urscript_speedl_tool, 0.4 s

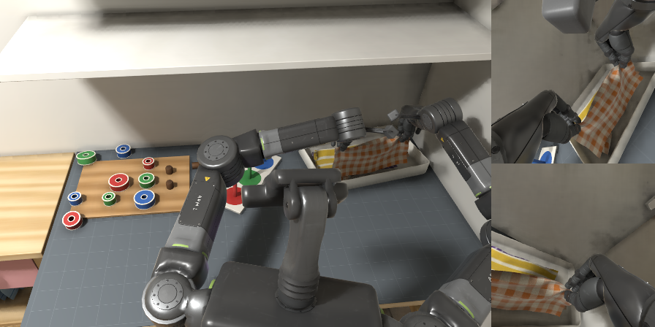R 459 716 930, 1 98 21, 5 -21 98, 0, tips 15 32 124, 21 46 124, 4 46 125, -12 47 122, -28 49 109. L 279 716 881, 4 98 20, -18 21 -96, 0, tips 15 -38 125, 22 -50 125, 5 -50 125, -12 -47 122, -28 -49 110. Base. Camera 855, 0 67 74, 100 -1 0

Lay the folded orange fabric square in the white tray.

speedl(in_tool([0.006, 0.002, 0.065, 0.06, 0.00, 0.00]), a=5) # right
rq_move(255) # right
set_thumb([0.000, 0.000, 0.000]) # right
set_index([0.000, 0.000, 0.000]) # right
set_middle([0.000, 0.000, 0.000]) # right
set_ring([0.000, 0.000, 0.000]) # right
set_little([0.000, 0.000, 0.000]) # right
speedl(in_tool([-0.011, -0.016, 0.065, -0.08, 0.01, 0.00]), a=5) # left
rq_move(255) # left
set_thumb([0.000, 0.000, 0.000]) # left
set_index([0.000, 0.000, 0.000]) # left
set_middle([0.000, 0.000, 0.000]) # left
set_ring([0.000, 0.000, 0.000]) # left
set_little([0.000, 0.000, 0.000]) # left
set_base([0.000, 0.000, 0.000])
